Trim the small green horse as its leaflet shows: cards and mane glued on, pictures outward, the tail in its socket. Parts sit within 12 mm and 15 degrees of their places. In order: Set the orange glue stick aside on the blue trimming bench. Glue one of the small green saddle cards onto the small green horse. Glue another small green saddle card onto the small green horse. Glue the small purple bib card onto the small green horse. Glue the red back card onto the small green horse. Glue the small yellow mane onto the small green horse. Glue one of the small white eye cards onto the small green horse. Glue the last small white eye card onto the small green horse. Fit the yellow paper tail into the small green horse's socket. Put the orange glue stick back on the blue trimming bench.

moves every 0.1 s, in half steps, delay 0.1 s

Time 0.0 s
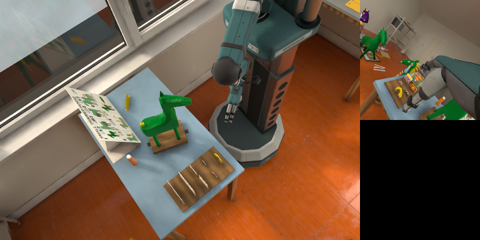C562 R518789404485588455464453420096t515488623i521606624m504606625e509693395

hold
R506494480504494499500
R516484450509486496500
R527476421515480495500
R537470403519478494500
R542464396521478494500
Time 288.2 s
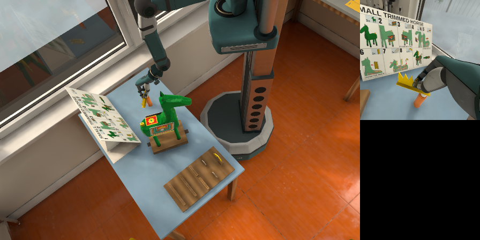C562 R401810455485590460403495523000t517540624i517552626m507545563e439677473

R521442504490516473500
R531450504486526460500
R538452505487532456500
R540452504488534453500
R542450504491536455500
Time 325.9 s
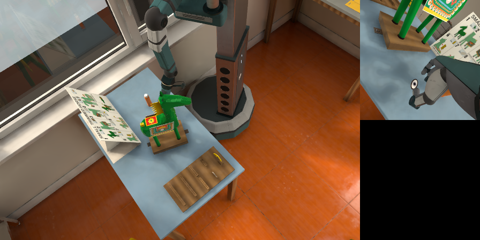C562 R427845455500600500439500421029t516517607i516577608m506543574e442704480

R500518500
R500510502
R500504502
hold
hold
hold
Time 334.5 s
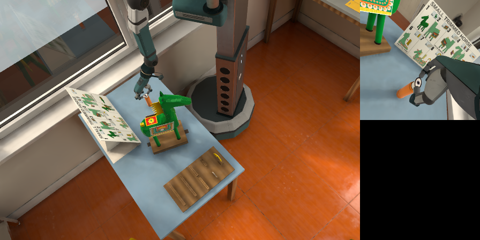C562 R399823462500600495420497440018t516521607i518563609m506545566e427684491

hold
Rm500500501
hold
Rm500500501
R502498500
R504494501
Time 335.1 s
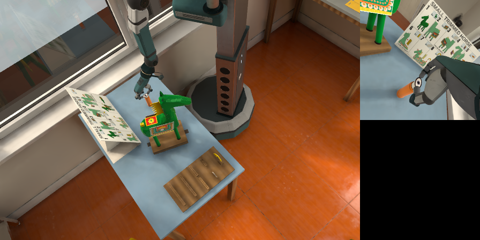C562 R399823462500600495420497440018t516521606i518563609m506544568e427684491

R507496505
R509500506500500500500
R507504505
R502506502
hold
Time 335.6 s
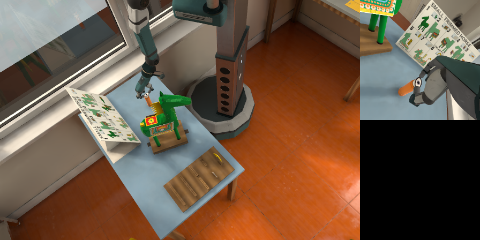C562 R401823463500600495420497440018t516521606i518563609m506544568e427683491

hold
hold
R500502502
R498498502
R499494504
R495496507500502500500
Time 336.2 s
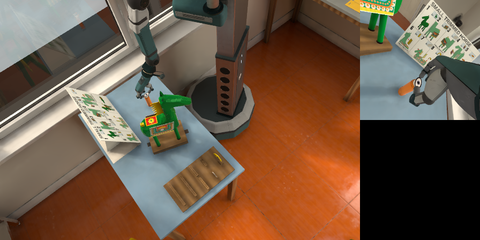C562 R400823463500600495420497440018t516521607i518563608m506544568e427683491

R493500507500504500500
R495504505
R498506502
hold
hold
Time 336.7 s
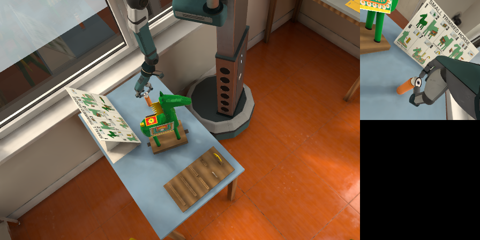C562 R399823464500600495419497441018t516521607i518563608m506544568e426683492

hold
hold
R498496500
R496494499
R493496495
R490500492
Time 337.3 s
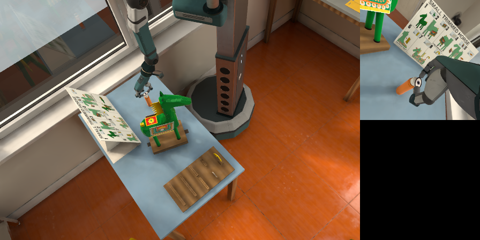C562 R399822464500600495419497441018t516521607i518563608m506544568e426683492

R493504495
R498504498
R500502500
hold
hold
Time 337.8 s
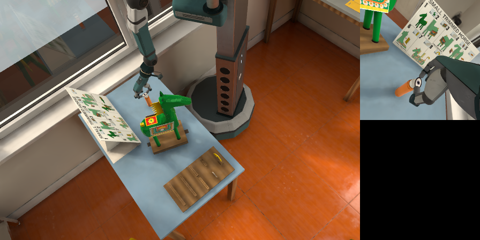C562 R398823463500600495419497441018t516521607i518563608m506544568e426684492

R500502500
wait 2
R500498500502496502500
R502494500503494504500
R502488498505490505500
R500480498506488507500
R503460495504490507500
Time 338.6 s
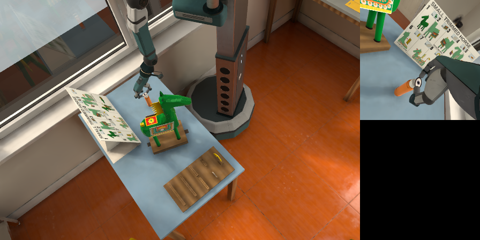C562 R398822463498600498422497437018t516521607i518563608m506544568e426682492

R508444490499494506500
R514444481487502505500
R523452473475510505500
R527458470468514502500
R529462470465514501500
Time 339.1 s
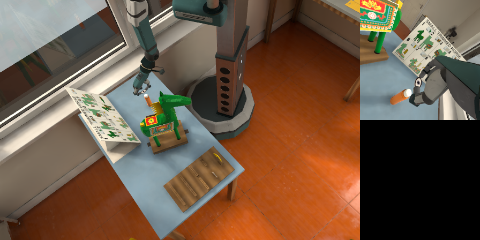C562 R400810460492599492424489436018t516521607i518563608m506544568e429672490

R529464470465512501500
R530464469465510501500
R530462469465508499500
R530462469465508497500
R529464472465508497500
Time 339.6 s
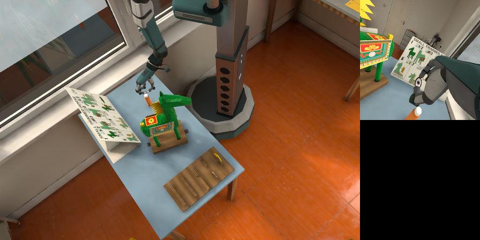C562 R408798450488591460418469452018t516521607i518563608m506544568e434672485

R529464472463506497500
R529464472462504495500
R531466473464502493500
R531466473464502493500
R529464474464500493500
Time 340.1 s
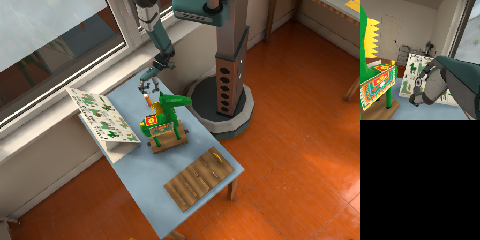C562 R416787441489574433414459469018t516521607i518563608m506544568e438674480

R527464474464498493500
R530466476465498491500
R530466476465496491500
R530464476465496491500
R530466476465494489500
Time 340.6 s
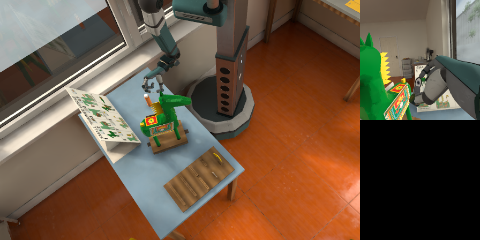C562 R423776434495549413411457482018t516521607i518563608m506544568e443677476

R528466478465494489500
R528466478467492490500
R528466478469490490500
R536472478473488489500
R542480477480488492500
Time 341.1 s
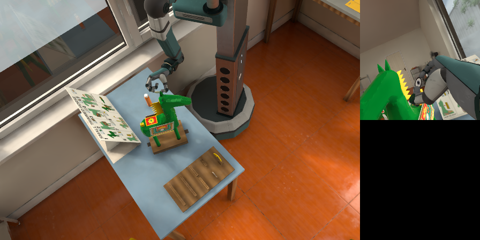C562 R431765427504520402408462488018t516521607i518563608m506544568e448681472

R541488481487488497500
R534494487493492497500
R519498492498496498500
hold
hold
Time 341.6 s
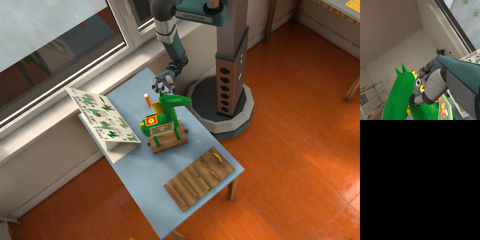C562 R440762423513509401408465484018t516521607i518563608m506544568e454682469

R500500500500500500500
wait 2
R513500495498496498500
R524500489495494497500
R527500484496492499500
R525500485498494498500
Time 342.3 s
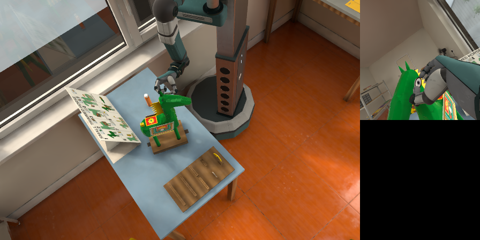C562 R444762421517506402408465482018t516521607i518563608m506544568e456683468

R518500488498494498500
R513500491
R507500494
R504500497
hold
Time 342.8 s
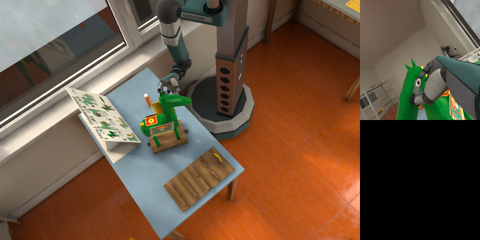C562 R448762418520505402408466479018t516521607i518563608m506544568e459684467

hold
R500500498
R501500494
R501500494
R501500496502500498500
R501498496
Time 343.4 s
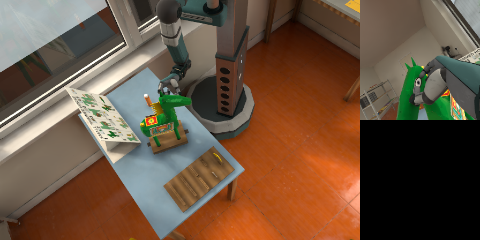C562 R448762417521505402409466479018t516521607i518563608m506544568e459684467

R502498498500500500500
R502500498
R502500498
hold
R500500500500500500500
hold
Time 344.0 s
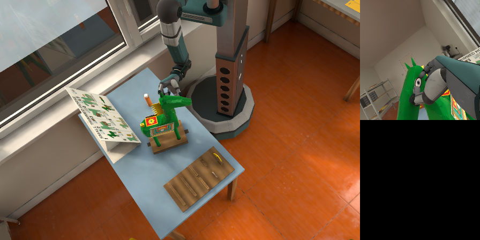C562 R448762416521505402408466478018t516521607i518563608m506544568e460683467

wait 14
R500500502
R499500504
R499500504
R499500504
R499500504
R499500504500500500500
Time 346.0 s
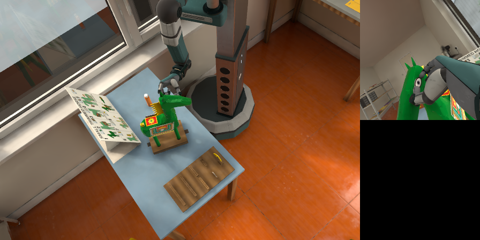C562 R448762417521505402408466478018t516521607i518563608m506544568e459684467

R499500504
hold
R498498502500500500500
hold
hold
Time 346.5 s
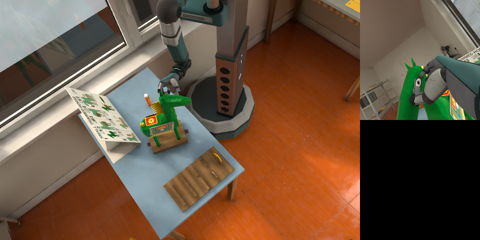C562 R448762417521505402408466479018t516521607i518563608m506544568e459683467

R500500500
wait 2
R490500510500502500500
R478500521500506500500
R462500526500510500500
R451502528500512502500
R444510528507516505500
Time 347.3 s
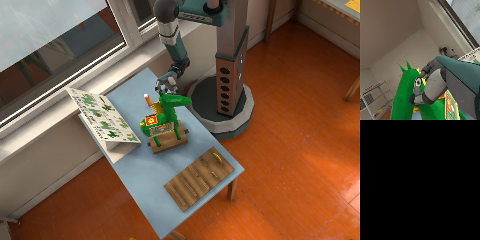C562 R443762421516505401407466483018t516521607i518563608m506544568e456684468

R442518528516516507500
R452524526525514511500
R466528525529512512500
R474530522531508512500
R476530521531508512500
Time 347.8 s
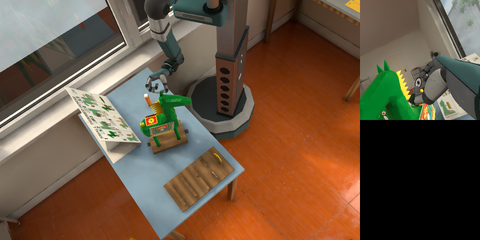C562 R430768428503522403409461489018t516521607i518563608m506544568e447682473

R476530521533506512500
R476532523533506512500
R476532523533504512500
R474532524533504510500
R474532524533502510500
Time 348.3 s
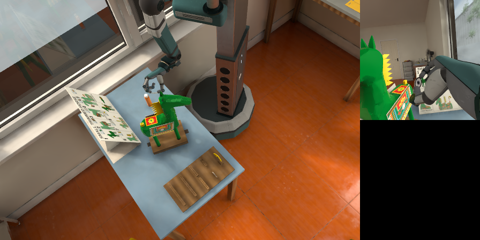C562 R424777434494548412412456482018t516521607i518563608m506544568e443679476

R476532523533502510500
R474532524534500507500
R475532526534498507500
R475532526534498507500
R475532526534496507500
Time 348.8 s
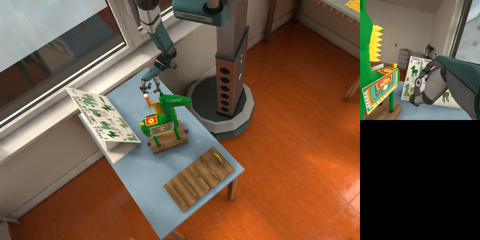C562 R416788442487574433416456468018t516521607i518563608m506544568e438676480

R475532526534496505500
R475532528534494505500
R475532528534494505500
R475534528533492503500
R475534528533490501500
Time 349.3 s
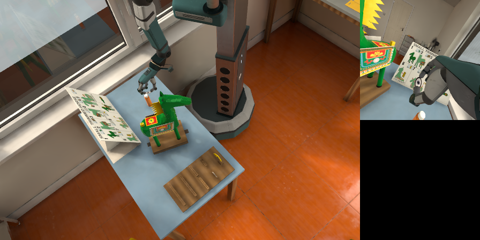C562 R409798450485590459420465451018t516521607i518563608m506544568e434673484

R475532528533490501500
R475532528533488501500
R475532529533488499500
R475532529530488498500
R477534527528486498500
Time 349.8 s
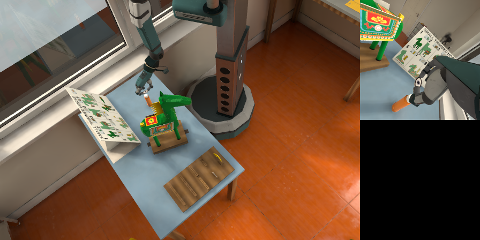C562 R403808458487598487427482434018t516521607i518563608m506544568e430673488

R482538524524488497500
R487540517516492499500
R492536510508496500500
R495528505504498499500
R498516502
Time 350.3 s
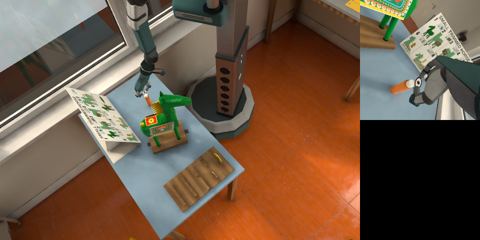C562 R399818464489599504433496426018t516521607i518563608m506544568e427679491

R500504502
hold
hold
hold
R500504502
R502508502
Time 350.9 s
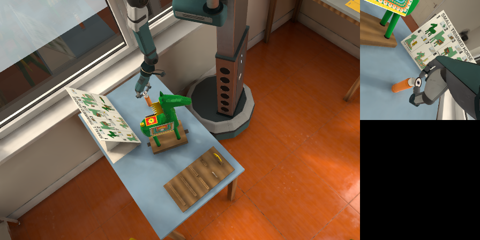C562 R399820464489599505433497426018t516521607i518563608m506544568e427681491

R502508502
R500506500
R498504500
R500504500
hold
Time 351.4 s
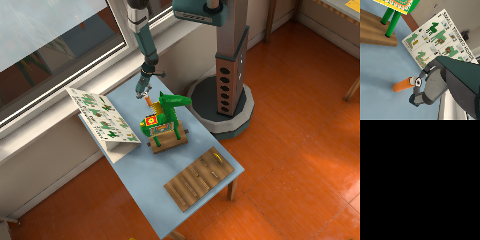C562 R399822464489599505433497426018t516521607i518563608m506544568e427682491

R500502500
hold
R500502502
hold
hold
